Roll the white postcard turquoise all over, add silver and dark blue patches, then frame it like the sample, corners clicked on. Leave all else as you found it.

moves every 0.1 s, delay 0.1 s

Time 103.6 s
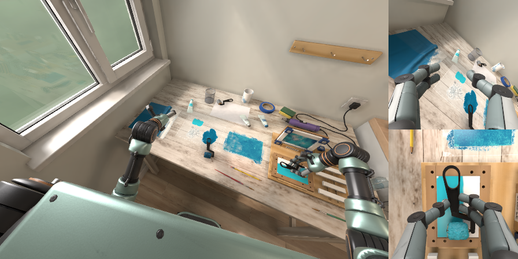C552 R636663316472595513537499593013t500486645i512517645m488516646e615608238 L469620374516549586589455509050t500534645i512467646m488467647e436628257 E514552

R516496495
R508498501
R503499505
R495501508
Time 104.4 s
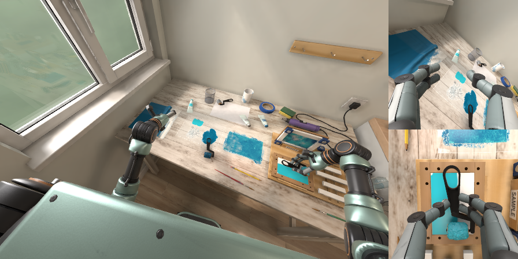C552 R634663320472595513538498593013t500486645i512517645m488516646e613608242 L469620374516549586589455509050t500534645i512467646m488467647e436628257 E514552

R472499511
R473500511
R473500511
R472500512
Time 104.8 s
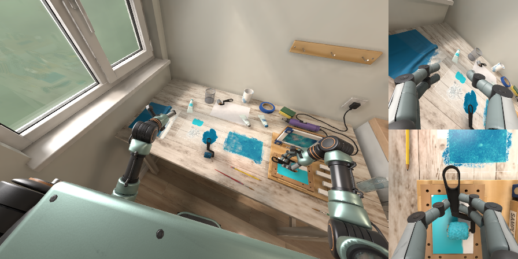C552 R623663325472595513537498593013t500486645i512517645m488516646e607612245 L469620374516549586589455509050t500534645i512467646m488467647e436628257 E514552

R472499512
R473499511
R476499510
R482497509
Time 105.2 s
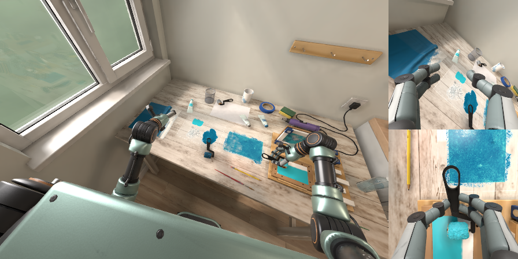C552 R613663330472595513537498593013t500486645i512517645m488516646e602614248 L469620374516549586589455509050t500534645i512467646m488467647e436628256 E514552

R491495507
R497498507
R501502507
hold
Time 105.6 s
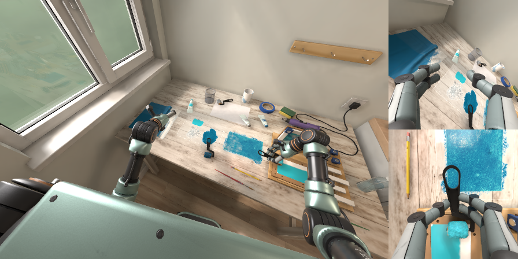C552 R609663334472595513538499593013t500486645i512517645m488516646e598615252 L469620374516549586589455509050t500534645i512467646m488467647e436628257 E514552

hold
hold
hold
R506501497
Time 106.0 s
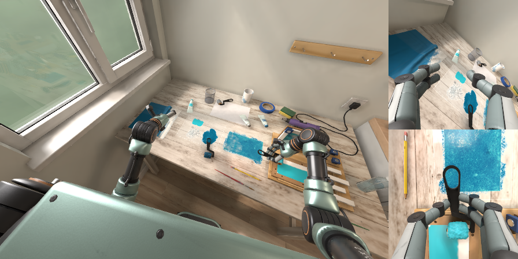C552 R609663334472595513538498593013t500486645i512517645m488516646e598615253 L469620374516549586589455509050t500534645i512467646m488467647e436628257 E514552

R514502494
R522501491
R525500488
R527499487
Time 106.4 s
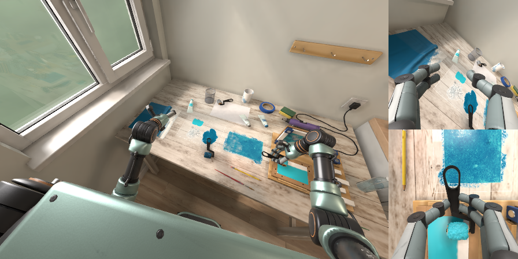C552 R616663332472595513538499593013t500486645i512517645m488516646e601613251 L469620374516549586589455509050t500534645i512467646m488467647e436628256 E514552

R527500487
R526500487
R526499487
R526499487
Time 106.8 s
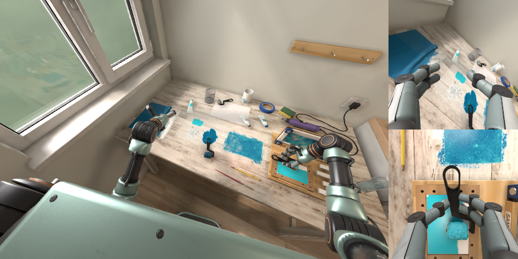C552 R630663325472595513537499593013t500486645i512517645m488516646e610609247 L469620374516549586589455509050t500534645i512467646m488467647e436628257 E514552

R526500487
R525500487
R524499488
R518495493499500501500
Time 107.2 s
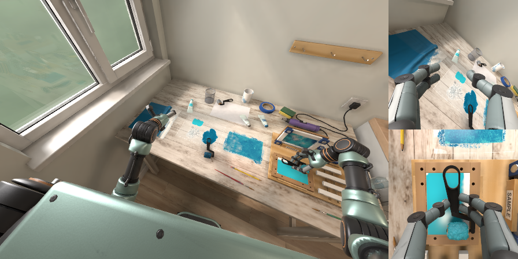C552 R640663321472595513538499593013t500486645i512517645m488516646e614606245 L469620374516549586589455509050t500534645i512467646m488467647e436628257 E514552

R510493498497501502500
R504497503495501502500
R499502507494500502500
R491502510496499502500
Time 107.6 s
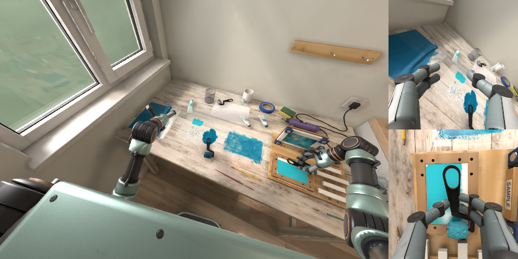C552 R644662321469595507538506592013t500486645i512517645m488516646e615601252 L469620374516549586589455509050t500534645i512467646m488467647e436628257 E514552

R484501511
R480500510
R478499510
R477499510
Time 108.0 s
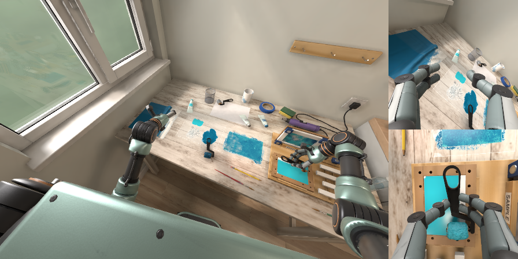C552 R637662325469595505538507592013t500486645i512517645m488516646e613602255 L469620374516549586589455509050t500534645i512467646m488467647e436628256 E514552

R476500510
R476500510
R476500510
R477499509
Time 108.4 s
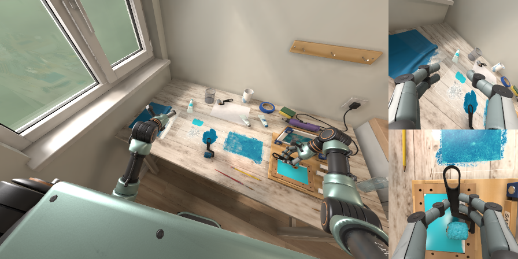C552 R627663330469595505538507592013t500486645i512517645m488516646e608606257 L469620374516549586589455509050t500534645i512467646m488467647e436628256 E514552

R477499509
R477500509
R477500509
R478500509
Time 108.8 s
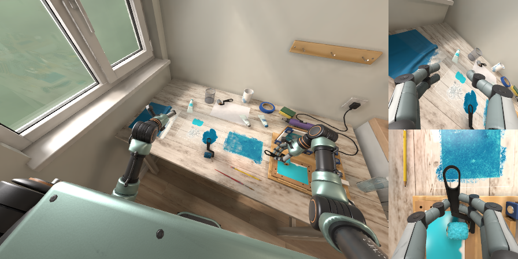C552 R616663335469595506538507592013t500486645i512517645m488516646e601609260 L469620374516549586589455509050t500534645i512467646m488467647e436628256 E514552

R480499507
R487496502
R495495497
R501499496
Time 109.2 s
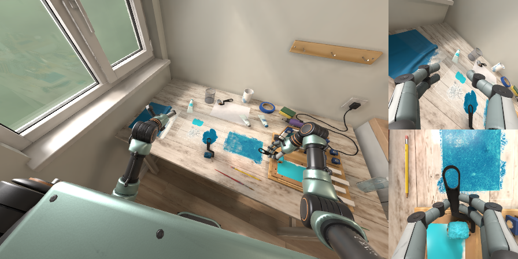C552 R611662337469595505538507592013t500486645i512517645m488516646e598610260 L469620374516549586589455509050t500534645i512467646m488467647e436628256 E514552

R506503497
R513503496
R519501494
R521500492
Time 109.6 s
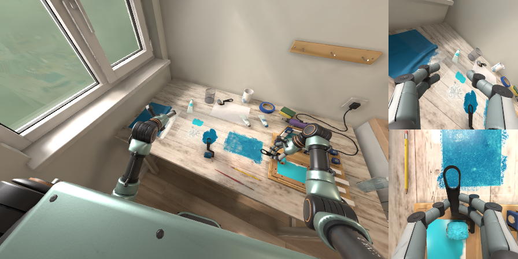C552 R615663335469595505538507592013t500486645i512517645m488516646e600610260 L469620374516549586589455509050t500534645i512467646m488467647e436628256 E514552

R522499490
R523499489
R523499489
R523500489
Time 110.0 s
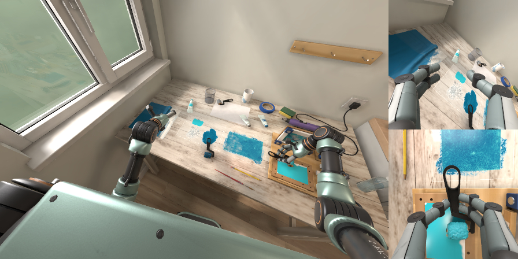C552 R626663331469595505538507592013t500486645i512517645m488516646e607606257 L469620374516549586589455509050t500534645i512467646m488467647e436628256 E514552

R521500489
R522499489
R522499489
R523499489
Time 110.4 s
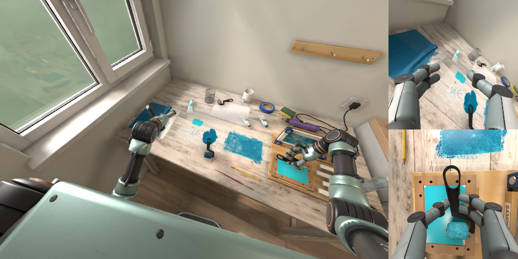C552 R636663326468595506538507592013t500486645i512517645m488516646e611603256 L469620374516549586589455509050t500534645i512467646m488467647e436628257 E514552

R522499489
R518498490
R513495491501500500500
R505488493503500499500
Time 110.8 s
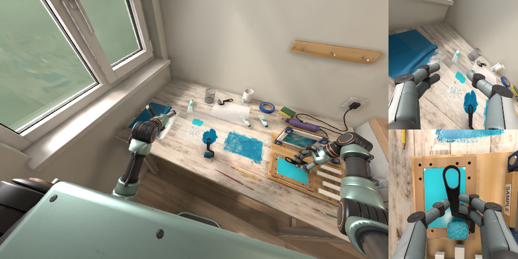C552 R643662323468595506538507592013t500486645i512517645m488516646e615601255 L469620374516549586589455509050t500534645i512467646m488467647e436628256 E514552

R498480494505500498500
R494478495505500498500
R494481495504500498500
R496489497
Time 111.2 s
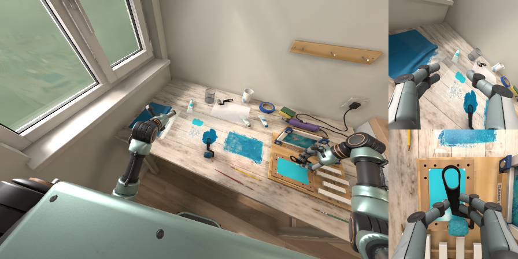C552 R643655321471595512538500593013t500487645i512517645m488517646e617602247 L469620374516548586589455509050t500534645i512467646m488467647e436628257 E514552

R498496499501500500500
hold
hold
R496499496502492499500
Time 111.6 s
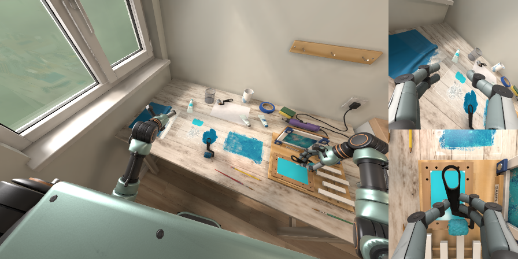C552 R642653320472595513538498593013t500487645i512517645m488517646e618602244 L469620374516549586589455509050t500534645i512467646m488467647e436628256 E514552

R492499492505482497500
R488501489508471494500
R485501487509463493500
R483502485510458493500
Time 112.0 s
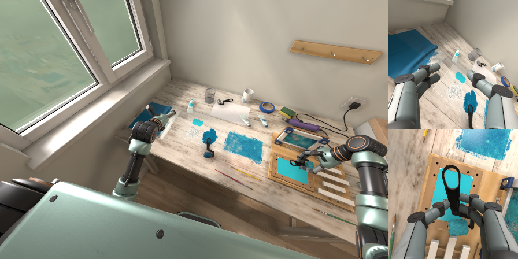C552 R639654317474596512505489599013t500487645i512517645m488517646e618604240 L469620374516549586589455509050t500534645i512467646m488467647e436628256 E514552

R482502484511455493500
R481502484511453493500
R482502484510453493500m500477490
R482502484509455493500
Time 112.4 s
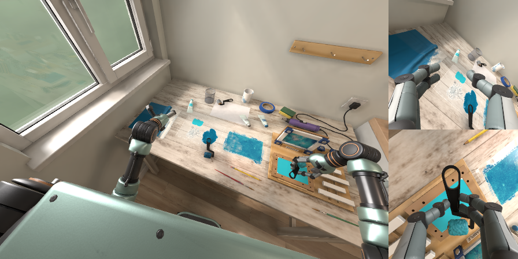C552 R631655311476597510441477578013t500487645i512517645m488517646e618606231 L469620374516549586589455509050t500534645i512467646m488467647e436628257 E514552

R482502484510454493500
R482502485509454494500
R482502484508453494500
R482502484508453494500
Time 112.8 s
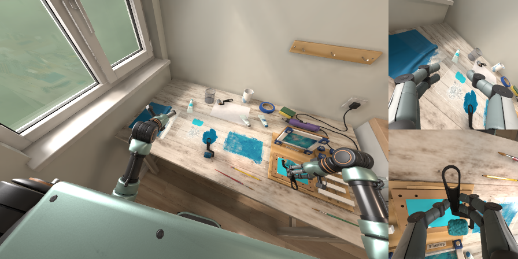C552 R623657303480598508403480510013t500487645i512517645m488516646e617607221 L469620374516549586589455509050t500534645i512467646m488467647e436628257 E514552

R482502484508453494500
R482502484507454495500
R482502484507454495500
R482502484506453495500
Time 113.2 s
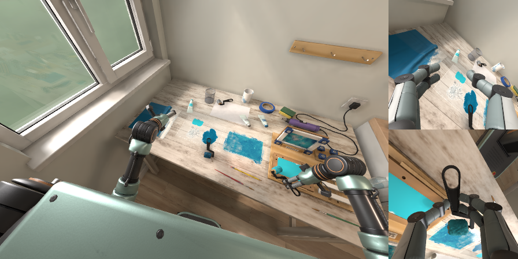C552 R616658297483598507415489449013t500487645i512517645m488516646e617607216 L469620374516549586589455509050t500534645i512467646m488467647e436628257 E514552

R483503485505456495500
R482508485504466497500
R483513485503477498500
R488517489502488499500
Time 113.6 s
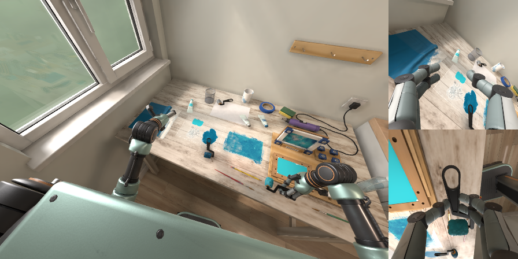C552 R609661291486599505456498410013t500487645i512517645m488516646e614609210 L469620374516549586589455509050t500534645i512467646m488467647e436628257 E514552

R494519494
R498519498
R499517499
R499515499
